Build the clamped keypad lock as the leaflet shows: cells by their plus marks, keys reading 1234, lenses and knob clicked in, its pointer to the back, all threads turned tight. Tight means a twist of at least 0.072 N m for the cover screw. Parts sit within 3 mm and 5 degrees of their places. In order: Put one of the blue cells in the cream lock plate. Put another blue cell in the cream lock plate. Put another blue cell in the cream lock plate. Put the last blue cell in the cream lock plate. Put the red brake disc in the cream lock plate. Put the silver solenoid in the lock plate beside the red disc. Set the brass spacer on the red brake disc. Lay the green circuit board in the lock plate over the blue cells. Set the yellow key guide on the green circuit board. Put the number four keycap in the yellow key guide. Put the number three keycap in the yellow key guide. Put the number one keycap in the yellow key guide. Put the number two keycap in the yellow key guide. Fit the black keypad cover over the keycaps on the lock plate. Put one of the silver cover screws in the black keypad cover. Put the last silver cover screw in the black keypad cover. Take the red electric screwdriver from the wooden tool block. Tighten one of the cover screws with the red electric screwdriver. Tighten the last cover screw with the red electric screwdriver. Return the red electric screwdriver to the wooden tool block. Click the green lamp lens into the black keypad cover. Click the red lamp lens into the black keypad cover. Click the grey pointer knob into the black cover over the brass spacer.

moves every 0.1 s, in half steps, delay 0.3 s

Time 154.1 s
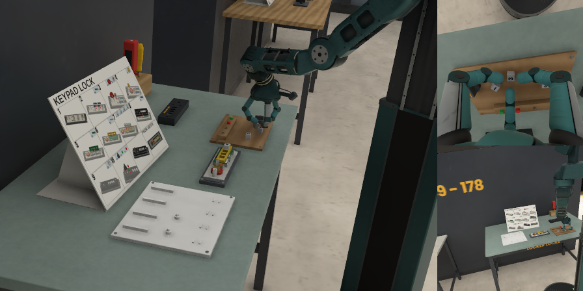C524 R546678698501600500422500438027t500478636i519511637m481511637e580598646

R500500500
Rt500503500i497499500m503499500
Rt500505500i496497500m504497500
Rt500505500
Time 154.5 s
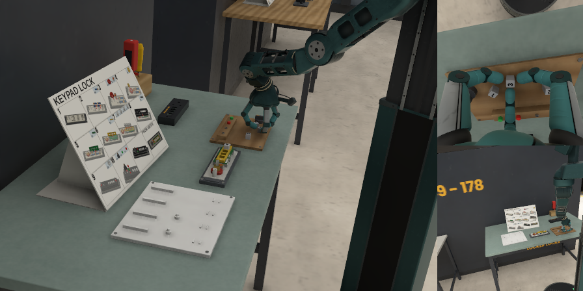C524 R546681698500600500422500437027t500478636i519511637m481511637e578596648

Rt500504500i496497500m505497500
Rt500504500
Rt500500499i498499498m502499498
Rt500501498i496498496m504498496
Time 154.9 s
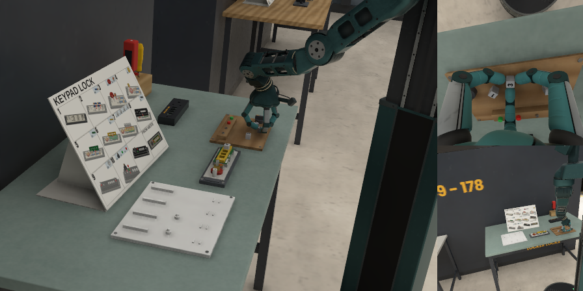C524 R546682698500600500422500437019t500482636i515509637m485509637e578596648

hold
Rt500503499i495497498m504497498
Rt500503499
hold
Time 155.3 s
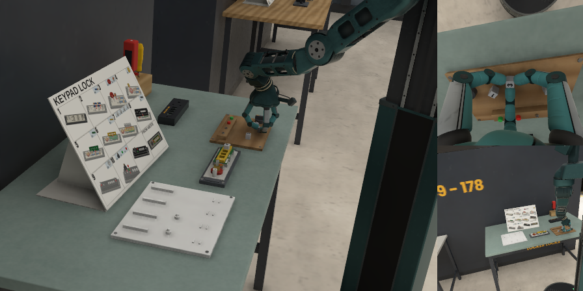C524 R546682698500600500422500437015t500484636i514508636m487508636e578596648

hold
R500490498500498500500
R497478495500496500500
R489470479500482500500
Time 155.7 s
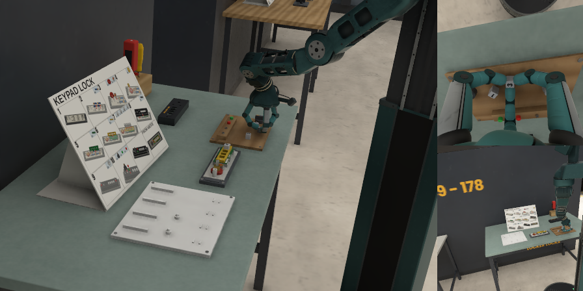C524 R546682698500600500422500437015t500484636i513508636m487508636e578596648

R481466460500468500500
R471474435500448500500
R460484420500434500500
R454490410500426500500
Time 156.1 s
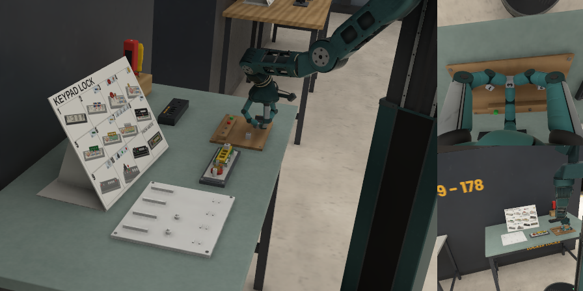C524 R545677695500600500428500431015t500484636i513508636m487508636e580600644

R452490410500422500500
R454490410500420500500
R454490410500422502500
R454490410500422502500
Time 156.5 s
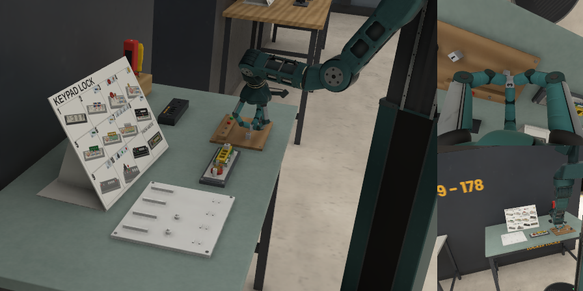C524 R536673678501600500468501405015t500484636i513508636m487508636e587608631

R452490410498422500500
R454490410498422500500
R455490415498426501500
R464494429500438502500
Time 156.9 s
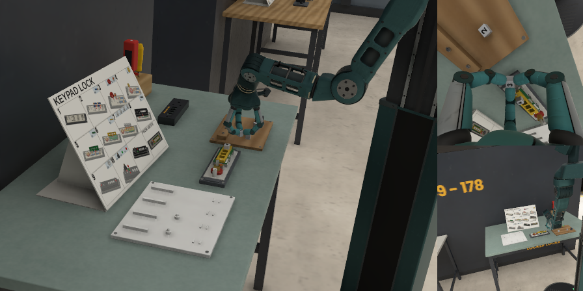C524 R526671659500600501525501403015t500484636i513508636m487508636e593613621

R472500448500454500500
R485516469498474500500
R493526488498488501500
R499522498
